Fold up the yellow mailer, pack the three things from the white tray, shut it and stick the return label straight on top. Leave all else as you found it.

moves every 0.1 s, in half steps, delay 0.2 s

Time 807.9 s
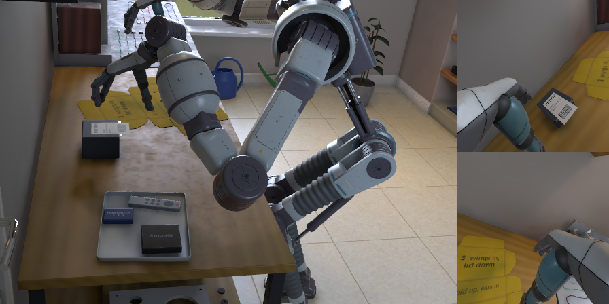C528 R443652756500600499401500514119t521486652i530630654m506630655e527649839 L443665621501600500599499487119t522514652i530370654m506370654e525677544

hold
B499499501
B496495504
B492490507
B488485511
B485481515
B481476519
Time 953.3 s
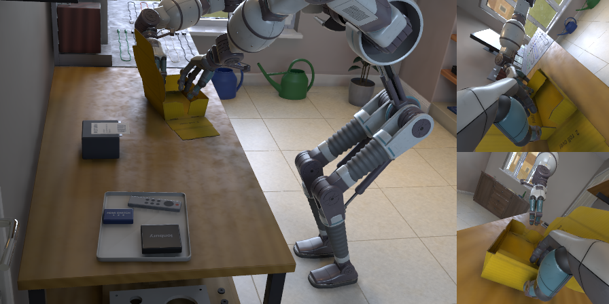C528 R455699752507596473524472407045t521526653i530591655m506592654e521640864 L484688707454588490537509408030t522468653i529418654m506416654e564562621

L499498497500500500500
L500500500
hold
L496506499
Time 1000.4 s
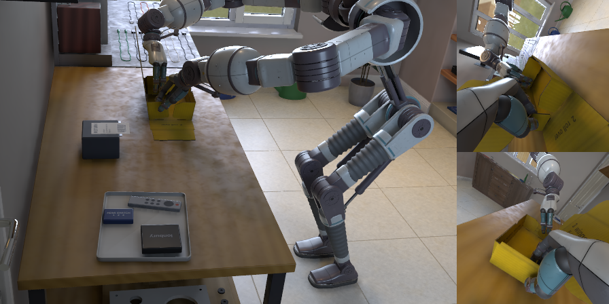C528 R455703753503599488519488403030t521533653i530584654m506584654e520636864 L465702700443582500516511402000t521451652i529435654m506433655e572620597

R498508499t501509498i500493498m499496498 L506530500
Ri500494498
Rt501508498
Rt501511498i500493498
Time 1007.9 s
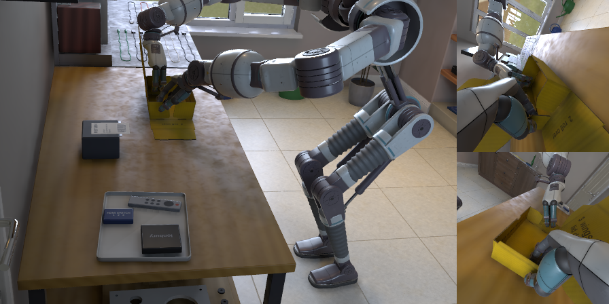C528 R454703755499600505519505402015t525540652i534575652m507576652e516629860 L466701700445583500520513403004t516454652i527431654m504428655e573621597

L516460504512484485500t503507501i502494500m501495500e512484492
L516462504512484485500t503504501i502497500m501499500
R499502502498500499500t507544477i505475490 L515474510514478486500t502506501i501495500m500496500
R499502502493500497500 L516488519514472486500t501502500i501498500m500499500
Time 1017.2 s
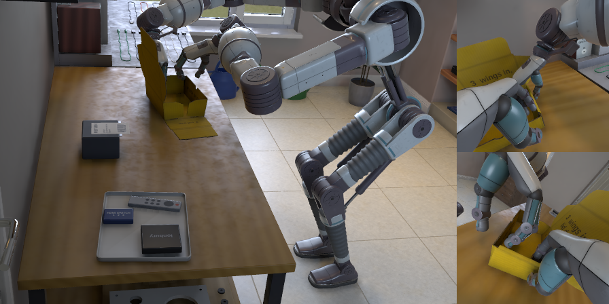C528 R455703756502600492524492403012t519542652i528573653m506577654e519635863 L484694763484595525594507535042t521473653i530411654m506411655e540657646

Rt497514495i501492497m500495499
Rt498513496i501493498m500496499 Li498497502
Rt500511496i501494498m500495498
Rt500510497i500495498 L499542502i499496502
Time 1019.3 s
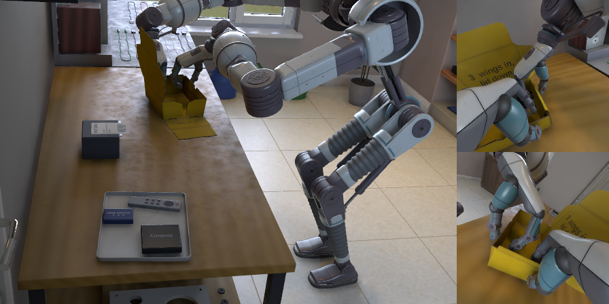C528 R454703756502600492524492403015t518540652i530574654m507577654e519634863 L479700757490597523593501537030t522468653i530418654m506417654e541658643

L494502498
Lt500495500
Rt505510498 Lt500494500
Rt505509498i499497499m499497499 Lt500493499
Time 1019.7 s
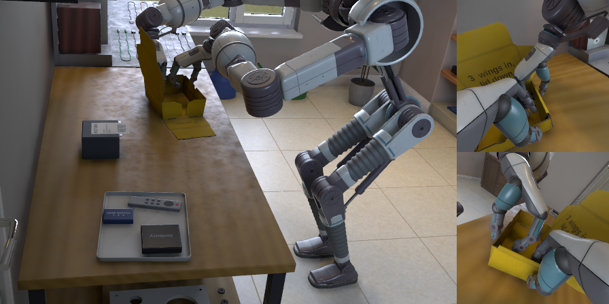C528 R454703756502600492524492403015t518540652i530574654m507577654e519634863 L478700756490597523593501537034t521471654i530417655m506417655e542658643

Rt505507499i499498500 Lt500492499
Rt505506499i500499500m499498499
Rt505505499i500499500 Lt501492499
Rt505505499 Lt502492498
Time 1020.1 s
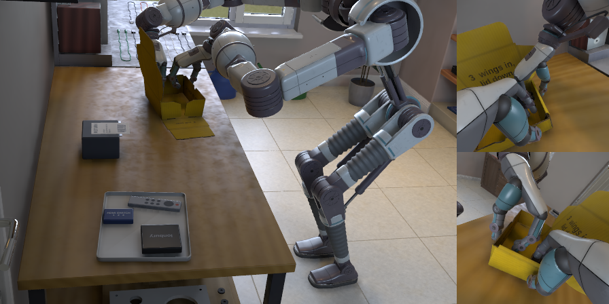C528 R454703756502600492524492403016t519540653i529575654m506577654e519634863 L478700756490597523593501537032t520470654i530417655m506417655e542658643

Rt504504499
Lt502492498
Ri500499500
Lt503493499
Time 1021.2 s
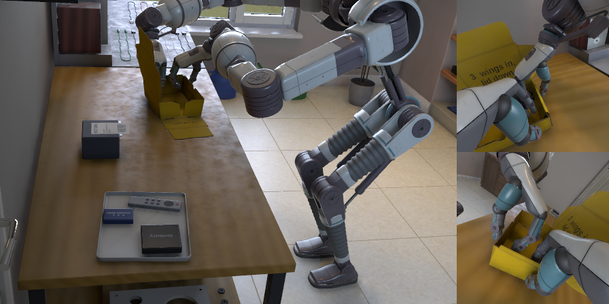C528 R454703756502600492524492403017t521539653i529575655m506578654e519634863 L478700756489597523593501537027t521467653i530419654m506418654e542658643

L506502502499502504500t505467486i499518493m501509496
L506502502499502504500t503478490i499511495
L507502503t504476488i499515493m500504498
L507500503499502502500t505473487i500519492m500507498
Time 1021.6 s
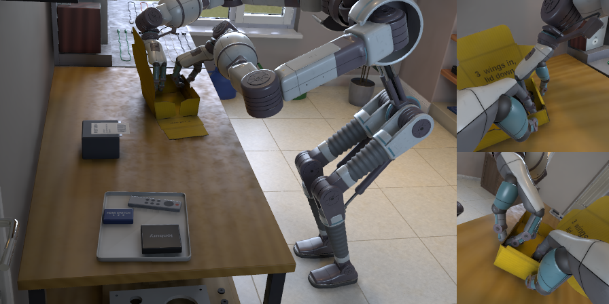C528 R454703756502600493524492403018t521538653i529576655m506578654e519634863 L480701757487597522593504537000t522448648i529431651m506428650e542658643

L507500503499502504500t505473487i500522491m500509498
L509500503499502504500t505473487i501523491m500510498e498494499
L509502503t506472486i502524490m500511497
Rt499505498m500498500 L507500503499502502500t507470485i504525489m501511496
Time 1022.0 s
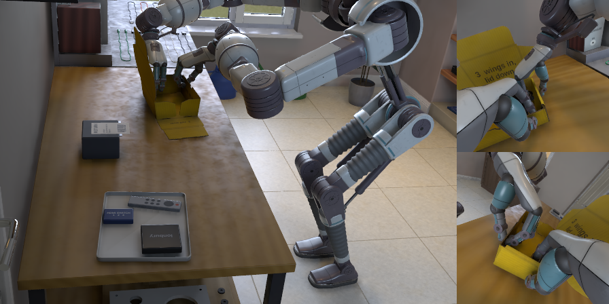C528 R454703756502600493524492403018t523538654i529576655m506578654e519634863 L481701757485596522593507536000t520447648i525430651m506429651e542658643

L507502503t507469485
hold
Rt498505499i500499499
L502502501
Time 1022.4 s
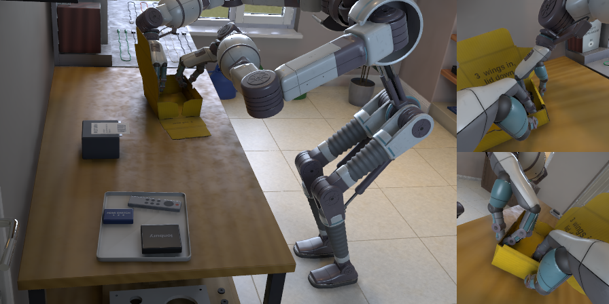C528 R455703756503600493524492403018t523538653i529576655m506578655e519634863 L482701757483596521593508535000t522448649i530431653m507430652e542658643

L500512500
L498520499502500494500
L494518498503500491500
L489516496503500486500
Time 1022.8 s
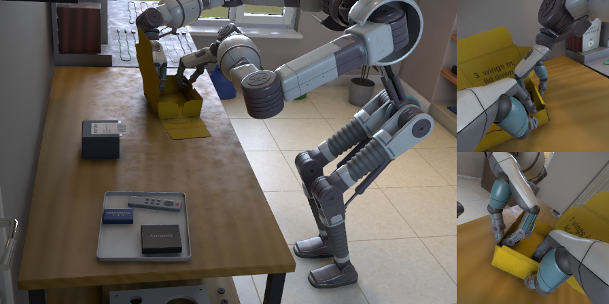C528 R455703756502600493524492403018t522538653i529576654m506578655e519634863 L482702757484596522593508535000t522448650i530431653m507430652e542659643

L485518494503500486500
L481518493505500487500t505468483i499522490
Rt499504499 L485520494506502485500e502498494
L485520494504500484500
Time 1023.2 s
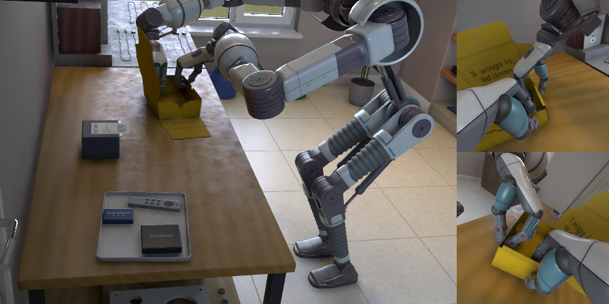C528 R455703756502600493524492403018t522538653i529576654m505578655e519634863 L480702757491597525594499535000t522448650i530432652m507431652e543659642

L489520496502500490500
hold
Rt500505499i500499500m501497499
Ri500498500
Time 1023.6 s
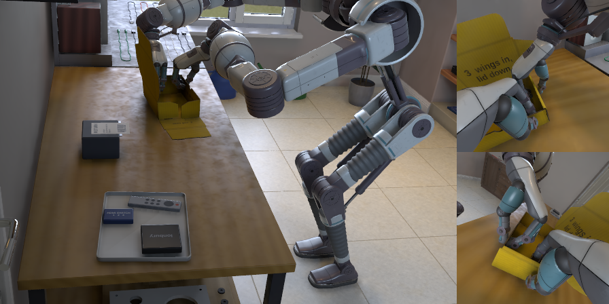C528 R455703756502600493524492403018t521538653i529576654m505578655e519634863 L479701757497596527594493534000t522449650i528432652m507431652e542658642

Rt501510498i500495499m501496499 Lt506464480i501524488m500510495
R497502501t502526491i500485495m500491497 L497522497t507461477i501526486m500511494
R497502503t505543481i500475489m500485494 L499522497t507460477
R497500503498498499500t508550473i499471486m500484492
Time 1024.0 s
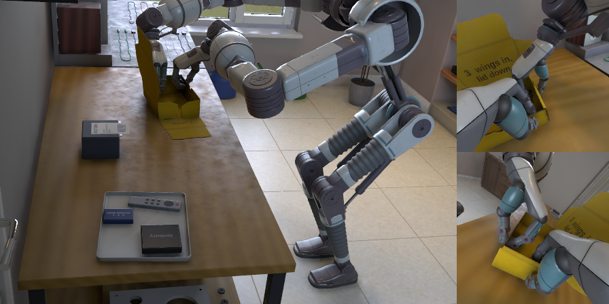C528 R455703756502600493524492403012t520540653i529572653m506575654e519634863 L479702756497596527594493535000t522449650i530432652m506431652e542658642

R497498501496496499500t508544475i499475487 L498520499
R497498501t508545474i497473486m501484492
Rt508545475
hold
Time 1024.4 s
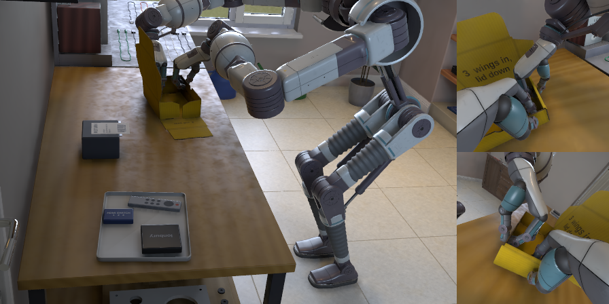C528 R454704757503600491526491404002t520547651i530568652m506572653e519635863 L479702756497596527593493535000t523448650i530432652m506432652e542658642

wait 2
L500514500
R498500499500502500500 L500508500
R498500499500506500500 L500508496499506497500
R498500499500512500500 L500506489499512497500
R498498499500514500500 L501506485501516498500
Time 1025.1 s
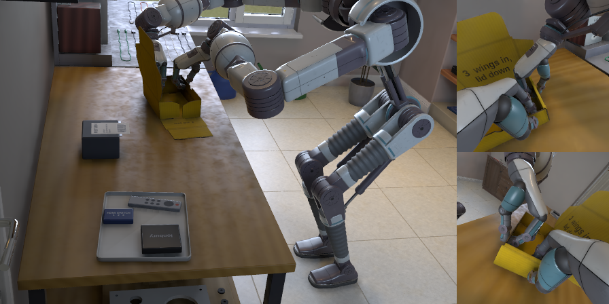C528 R454704757503600491525491404002t520547651i530568653m506572653e519635863 L480701756497596527594493535000t523448650i530432652m506431652e543658641

R500500500500516500500 L499508485501516498500
R498500499499516502500 L499508487501516498500
R498500499499514502500e508492514 L499506487501514498500t505463479i498526487
R498502499502504501500 L502506490501510498500t504469483i498522489m500508496
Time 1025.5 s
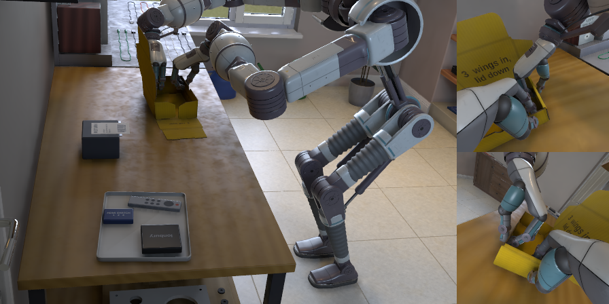C528 R454704757502600491515491402002t520547651i530568653m506572653e521635866 L479701754500596527597493525000t523448650i530432653m506431652e545657637

R498502499502496501500 L504504495t502478490i499515493m500506497
R499506497502492501500 Lt500492497i497505498m500502499
R499506497502492501500 L505502504t497500500i495500500m501500500
R500506500503494499500 L506500502t498501500i499501500m501500500
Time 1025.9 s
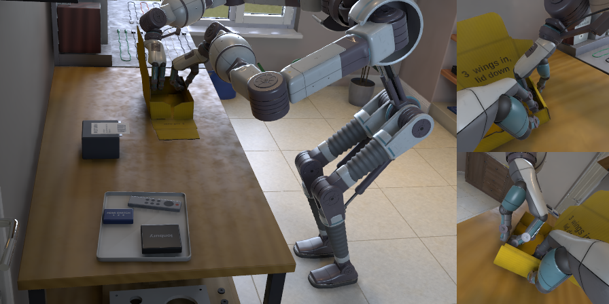C528 R454704756501600492513492401002t520547651i530568653m506572653e521634866 L479702752502596527598493520000t525448650i535431653m506431652e546656635

L506498500i499501500e499492497
Rt509544475i498471485 L506488500499500502500m500500499
L507476503499500504500t500502500i499501499m500499499
L507466503498500506500t499509501i500496499m499495500
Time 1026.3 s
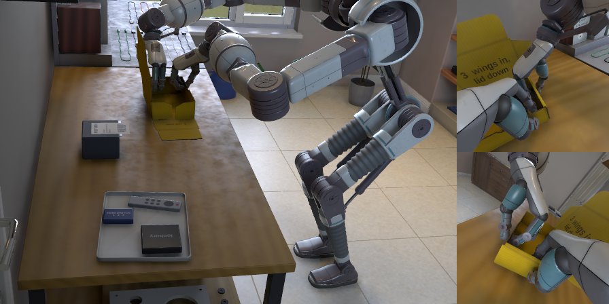C528 R454704756502600493516492402002t521547651i530569653m506572653e520634865 L480701752502596527598493520001t523449650i531427654m507428653e545655635

L506464502498500506500t499507501i500498498m499496500
L506464502500500506500t499510502i499495499m499493501
L504468501500500506500t499507502i499494500m500495501e494482498
R500506500 L500480504t500510502i499492501m500493501
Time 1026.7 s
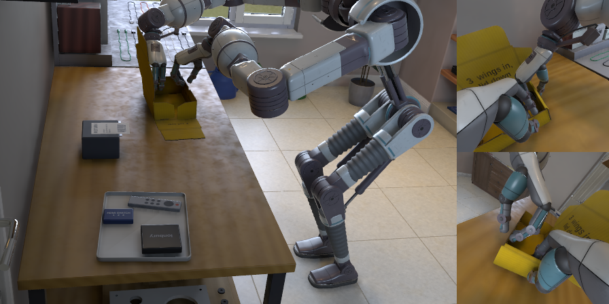C528 R454704756502600493517492402002t521547651i531568653m506572653e520634865 L481694753498597526598497520012t522456651i531424653m506424653e545653635

L500492513499500502500t500506501i500496501m500496501
L498500516499500502500t500507501i500495501m500494501
L500500517t500503501i500498501m500498501
L500500517499500502500t500506500i500495500m500495500
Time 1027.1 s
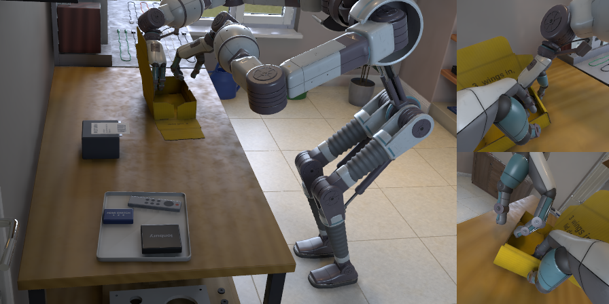C528 R454704756502600493517492402002t521547651i531568653m506572653e520634865 L481691755495597526598500520028t522465653i530416654m506417654e543651636

L499500515t500506500i500495500m500496500
L499502508i500497500
hold
Lt500501500
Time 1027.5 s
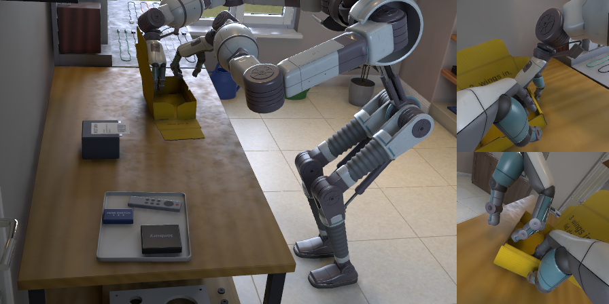C528 R454704756502600493517492402002t521547651i531568653m506572653e520634865 L481691758494597525598501520040t521472653i530411654m506411654e542652639

hold
L499500502500498500500
L497504507500490500500
Rt510545475 L497510514500484500500
L498516512
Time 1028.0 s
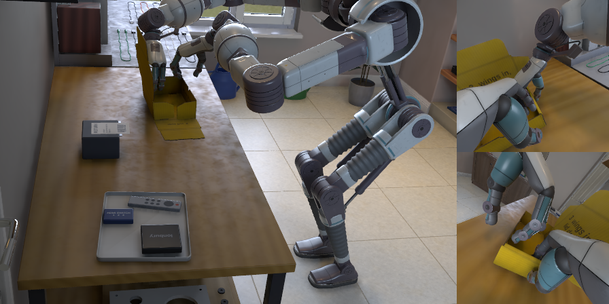C528 R454704756502600493517493402002t521547651i531568653m506572653e520634865 L481691758494597525598501521042t521473653i530411655m506411655e541652640

L499520504e499506508
L501524498500498500500e503506499
L503534497e504512500
L505544498
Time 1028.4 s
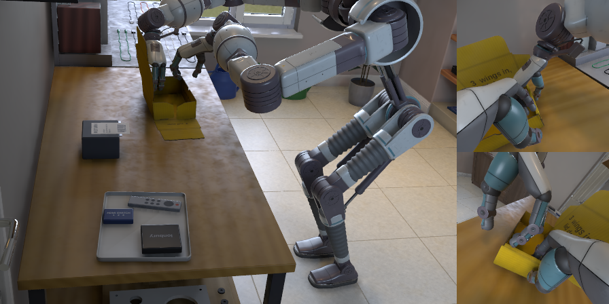C528 R454704756502600493517493402002t521547651i531568653m506572653e520634864 L481693760491597525596501528042t521473653i530411654m506411655e540654642

L505554498
L504554500
Li498499502
Li497499502
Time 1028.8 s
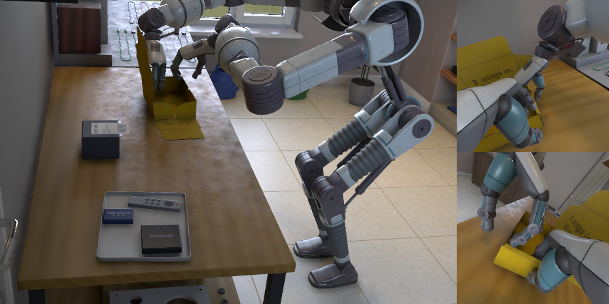C528 R454704756502600493517493402002t521547651i531568653m506572653e520634864 L481694759487596526596505528042t521473653i532411653m506411655e542655641

hold
Li497499502
Rt511542477i498473486m501485493 Li497499502
Rt510537481i498476488m500487493 L503552499
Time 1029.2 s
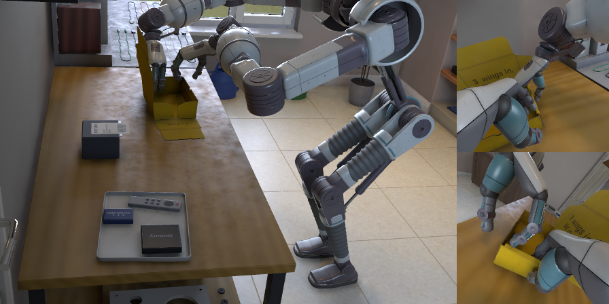C528 R454704756502600493517493402002t520547651i531568653m506572653e520634864 L481694759486595526596507529042t521473653i531411654m506411655e542656641

Rt509531486i498480491m500489495 L503554499i497499502
Rt508525490i498484493m500491496 Li496499502
Rt508519493i499489495m501493497
R498506499500500500500t509512497i502494498m501495498
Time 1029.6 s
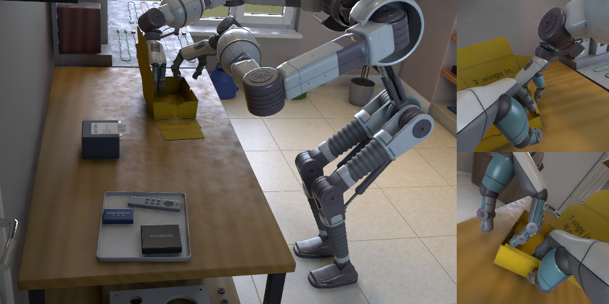C528 R454704756502600493517493402003t520547651i528569653m506572654e520634864 L481694759485595526596507528042t521473653i531411654m506411655e542656641

Rt509511497i501495498
Rt508510497
Rt507509497i500495498m500496498
Rt506508498i500496499 L501556498
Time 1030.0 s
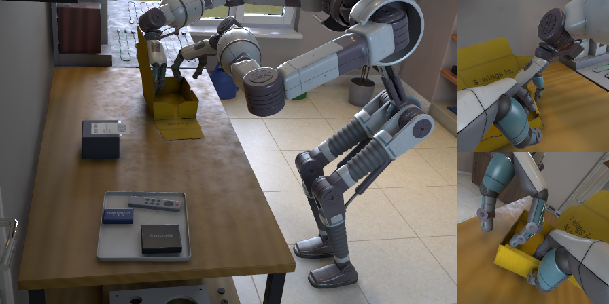C528 R454704756501600493517493402005t521545652i529569653m507572654e520634864 L481694759485595526596507528042t521473653i530411655m506411655e542656641

L499558497
R498504499t504506498i500497499m500497498
Rt501502499i500499499m500499499 L499560497
Rt499501500i500500499m500500501
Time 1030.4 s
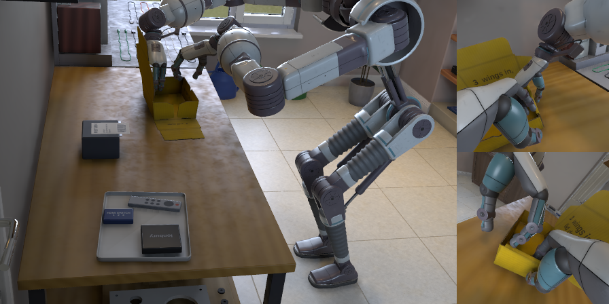C528 R454704756501600493517493402006t523545652i529570653m506572654e520634864 L481694759485595526596508528042t521473653i530411655m506411655e542656641

R497502501t499500500m500500501 Li497498501
R496502500i500501500m500501500
Rt501500499i500501500m500501499
Ri500501500m500502499 Li497498501
